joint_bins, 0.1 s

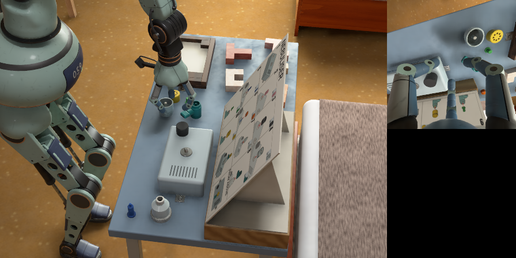R joints 17 32 120 9 21 -73, 388 -117 105, 2 2 -100, 67 74 2, 54, tips 0 -35 146, 30 17 146, -30 17 146. Torso joints 288. Base. Camera 690 -1359 1237, -14 71 -69, 98 18 -1

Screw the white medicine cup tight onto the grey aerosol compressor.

120 129 135 124 121 126 98 128 128 128 128 128 128 127 128 128 128 128 128 128
